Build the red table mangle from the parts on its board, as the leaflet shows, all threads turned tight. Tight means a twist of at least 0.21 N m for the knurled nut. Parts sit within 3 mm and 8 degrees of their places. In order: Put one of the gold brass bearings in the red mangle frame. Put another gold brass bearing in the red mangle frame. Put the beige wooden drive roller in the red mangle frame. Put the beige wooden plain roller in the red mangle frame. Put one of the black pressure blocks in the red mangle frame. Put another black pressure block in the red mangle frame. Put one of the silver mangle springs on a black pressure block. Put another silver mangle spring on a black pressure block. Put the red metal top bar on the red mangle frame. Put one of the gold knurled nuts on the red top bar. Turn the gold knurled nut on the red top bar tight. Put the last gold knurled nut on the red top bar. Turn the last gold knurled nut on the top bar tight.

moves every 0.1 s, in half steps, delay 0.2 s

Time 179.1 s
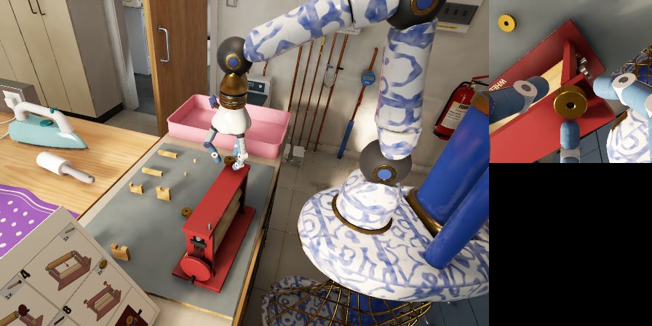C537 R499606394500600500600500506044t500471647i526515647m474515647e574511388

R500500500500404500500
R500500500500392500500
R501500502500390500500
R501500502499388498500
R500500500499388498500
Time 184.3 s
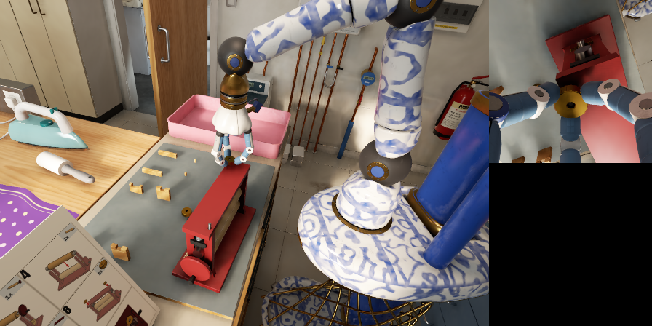C537 R499606394500600500524500403021t500482647i516509646m484509647e574511391

R500500500500604500500
R500500500502604499500
R500500500502604499500
R500500500501604502500
R500500500501604502500
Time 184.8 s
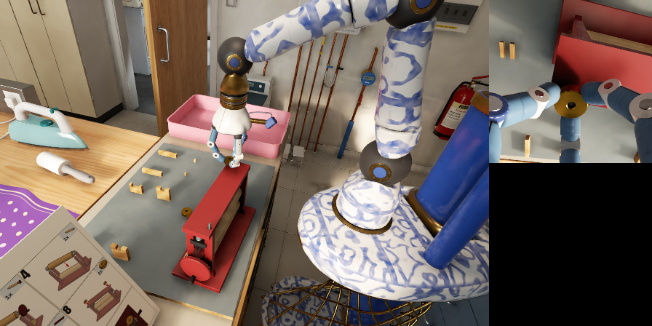C537 R499606394500600500433500426021t500482646i516509646m484509646e574511390

R500500500500604500500
R498500501500604500500
R501500502500604500500
R501500502500604500500
R499500503501604502500
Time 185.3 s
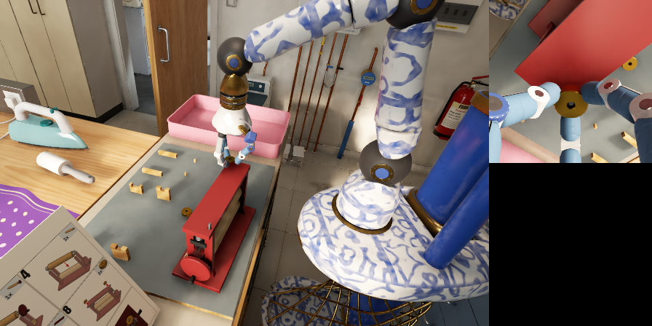C537 R499606394500600500401500514021t500482646i516509646m484509646e574511389

R501500502503604501500
R500500500500604500500
R499500503500604500500
R499500503500604500500
R501500502502604499500
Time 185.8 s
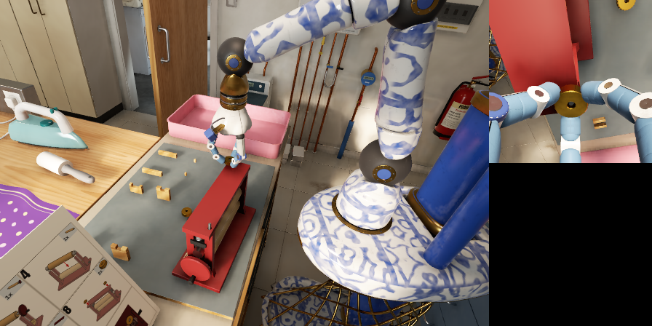C537 R499606394500600500456500590021t500482646i516509646m484509646e574511389

R501500502502604499500
R501500502501604502500e502500506
R501500502501604502500
R501500502500604500500
R501500502502604499500
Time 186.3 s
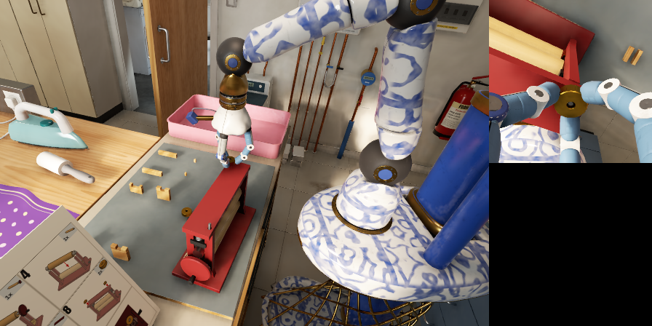C537 R499606394500600500549500587021t500481646i516508646m484509646e574511389

R501500502502604499500
R501500502500588500500
R501500502500548500500
hold
hold
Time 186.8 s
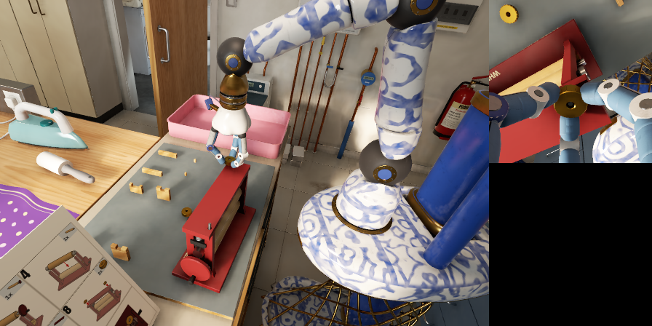C537 R499606394500600500599500512021t500481646i516509646m484509646e574511388

Rt500514494i484492491m516491492
Rt500506498i493496497m507496497
Rt500499500i501500500m499500500
R501500502500500500500t500499500m499500500
Rt500499500i502501500m499501500
R500502500t500498500i502501500m499501500
Rt500496499i504502500m497502499
Rt500490499i508505500m492506499
Rt500492499m493505499
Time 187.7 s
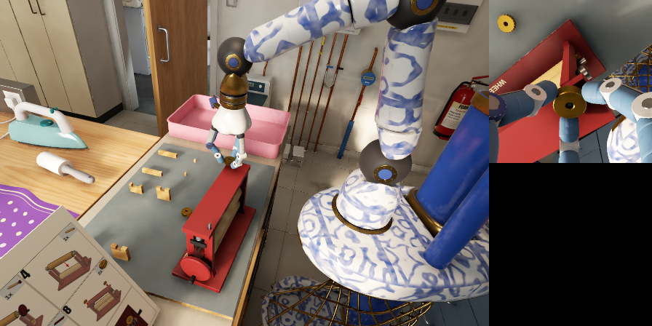C537 R499606395500600500600500506026t500479647i518510646m481510647e574511388

Rt500495500
R500500500500496500500m499501500
R500500500500460500500
R500498500500414500500
R500498500500390500500
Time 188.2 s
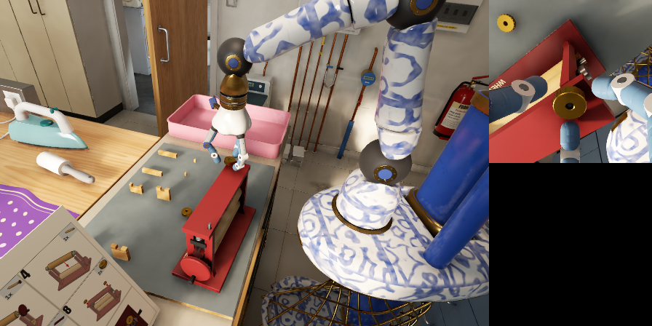C537 R499606394500600500600500507044t500470646i526514646m474515646e573511388

R500500500500384500500
R500500500500384500500
R500500500499384498500
R501500502499384498500
R500500500498382501500
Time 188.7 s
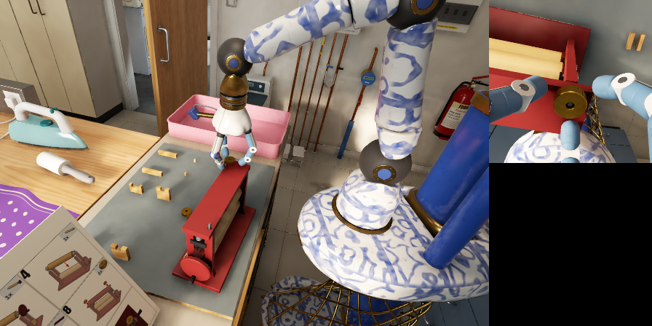C537 R499606394500600500552500586044t500470646i526514646m474515646e574511389

R500498500498382501500
R500498500500384500500
R500500500499384498500
R500500500499384498500
R500500500500384500500
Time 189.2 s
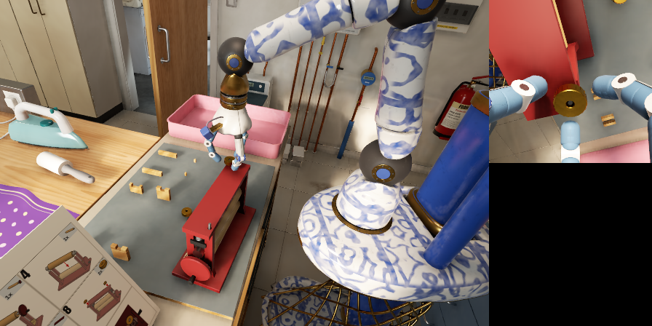C537 R499606394500600500448500585044t500470646i526514646m474515646e574511389

R500500500500382500500
R500498500499382498500
R500498500499384498500
R500500500500384500500e502500510
R500500500500384500500
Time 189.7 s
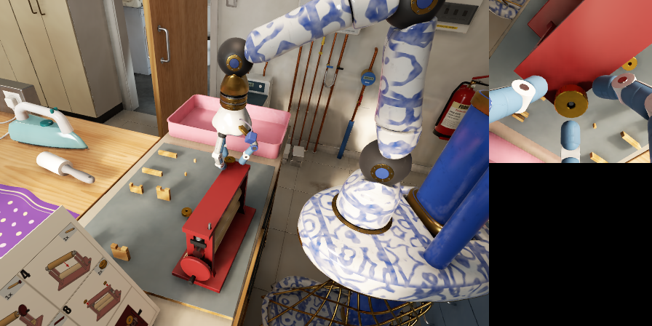C537 R499606394500600500400500492044t500470646i526514646m474515646e574511389

R501500502499384498500
R500500500499382498500
R500500500497384499500
R500498500498384501500
R500498500500384500500
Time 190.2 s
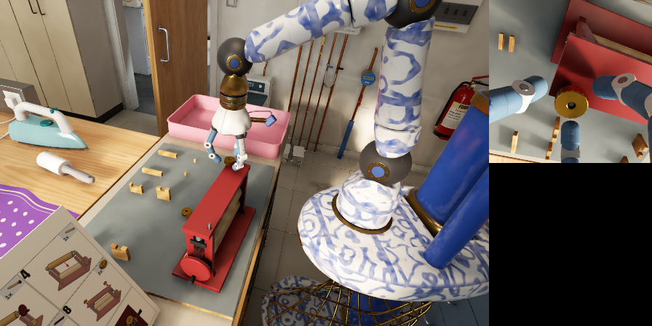C537 R499606394500600500461500408044t500470646i526514646m474515646e574511391

R500500500500386500500
R500500500500422500500
R500500500500468500500
hold
hold
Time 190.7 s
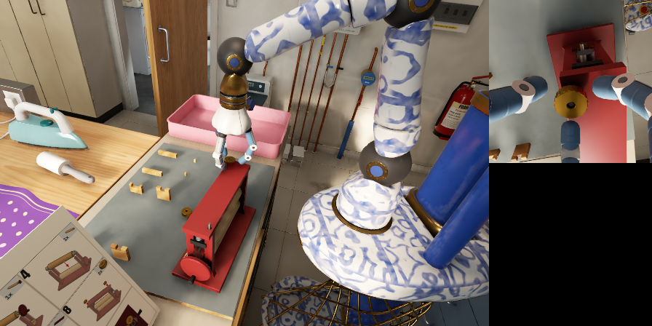C537 R499606395500600500554500416044t500470646i526514646m474515646e574511392

Rt500501500i499500500m501500500
Rt500504500i496498500m504498500
Rt500504500
Rt500504500i496498500
Rt500504500i496498500m504498500
Rt500504500i496498500m504498500
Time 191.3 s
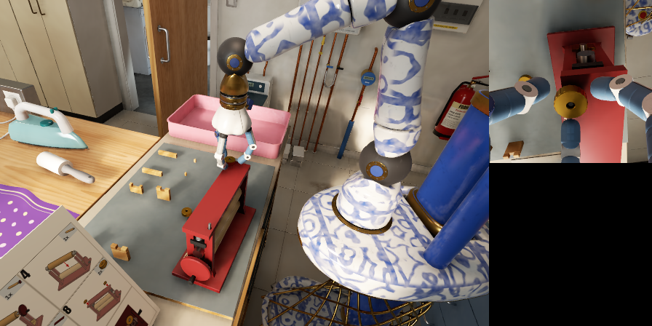C537 R499606394500600500557500418038t500473646i523513646m477514646e574511392

Rt500504500i496498500m504498500
Rt500504500i496498500m504498500
Rt500504500i496498500m504498500
Rt500504500i496498500m504498500
Rt500501499i498499499m502499499
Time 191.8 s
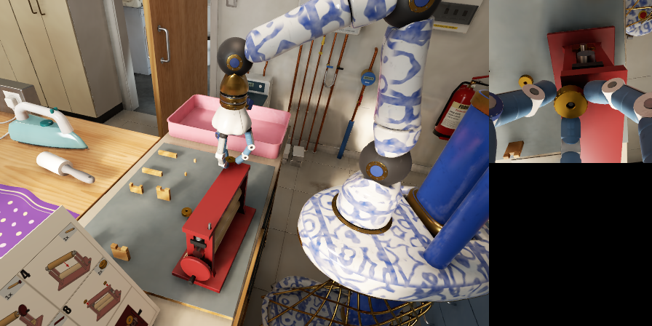C537 R499606394500600500557500418026t500479646i518511646m482511646e574511392

Rt500507497i489494495m510494495
Rt500514493i481489489m518489489
Rt500518491i477487486m522487486
R500498500500504500500i478488486
R500500500500538500500t500516492
R500500500500580500500
R500500500500604500500
R500500500501610502500i478490487
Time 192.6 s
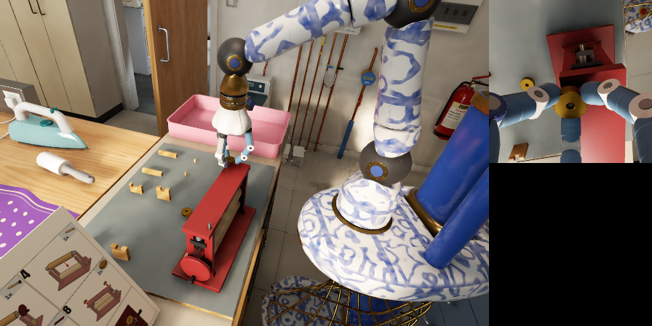C537 R499606394500600500547500412020t500482645i516508646m484510646e574511392

R500500500503610501500
R498500501502610499500
R499500503500610500500
R499500503500612500500
R499500503500612500500
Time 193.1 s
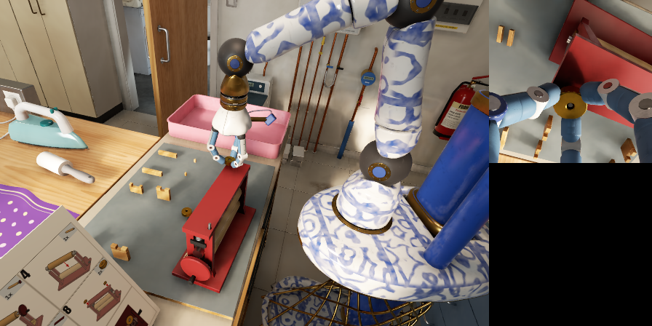C537 R499606394500600500451500413020t500482646i516508646m484510646e574511391

R499500503501610502500
R501498502501610502500
R501498502500612500500
R501500502500612500500i476492486m519485487
R500500500502612499500i475494486
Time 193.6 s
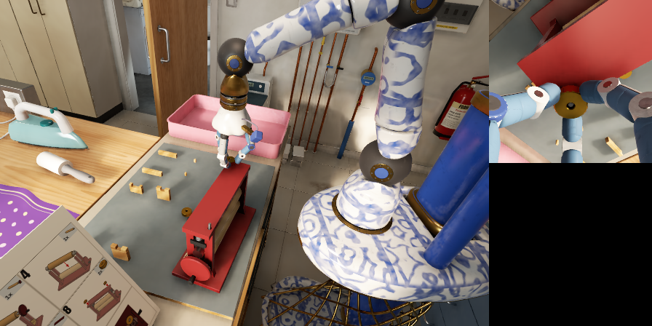C537 R499606394500600500400500498020t500482645i517507646m485511646e574511390

R500498500502610499500i473497486m516482488
R501498502501610502500
R501498502501600502500
R501498502500586500500i473498486m516481487
R501498502500570500500
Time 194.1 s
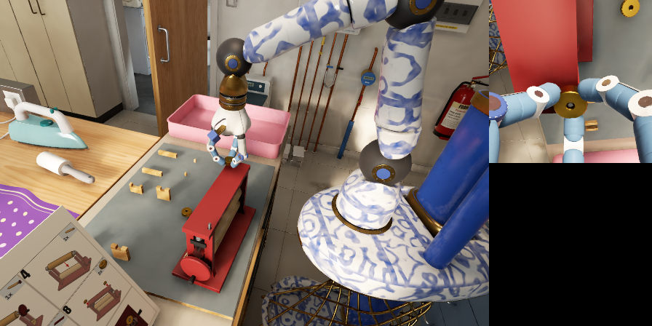C537 R499606394500600500447500585020t500482645i518505646m486512646e574511389

R501498502500558500500
R501498502500546500500i472499486m515479487
R500498500500538500500
R500498500502524499500i476495487m512478488
hold
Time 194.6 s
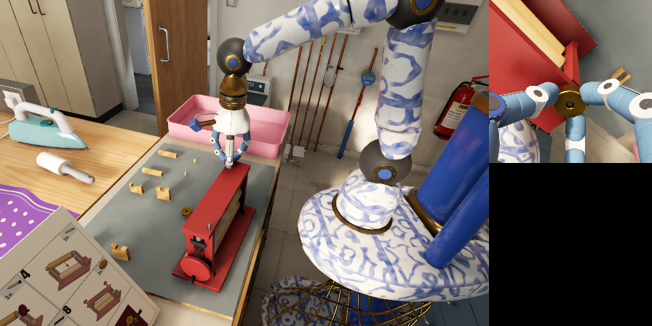C537 R499606395500600499506500600020t500481646i515509646m488513645e573511388

Rm511477488
hold
Rm511476487
hold
Rt501517491m510475487
hold
R500496500500504500500
Rt501518491i477495488m510474487
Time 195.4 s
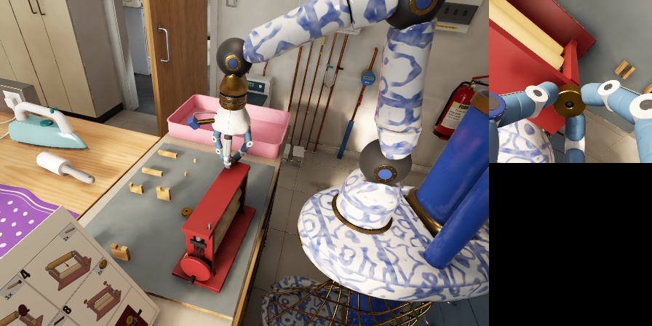C537 R499606395501600500515500599020t500481646i515509645m488512645e573511388

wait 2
Rt501511495i487496494m509486493
Rt500502499i497499499m501497499
Rt500499500i500501500m499500500
Rt500499500i501501500m498500500
Rt500498500i501502500m498500500
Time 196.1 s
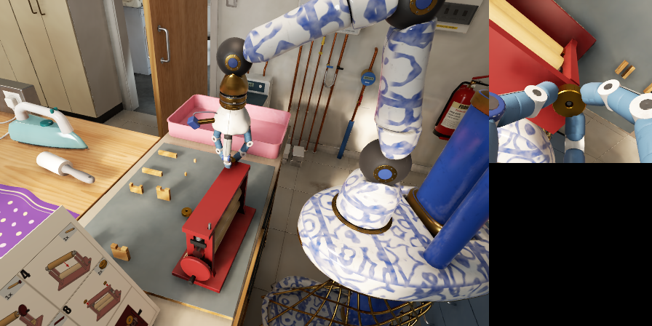C537 R499606395501600500516500599021t500480646i516509646m488513646e573511388

Rt500498500i502501500m498500500
Rt500493500i507504500m491502500
Rm490502500
Ri506503500m492501500
hold
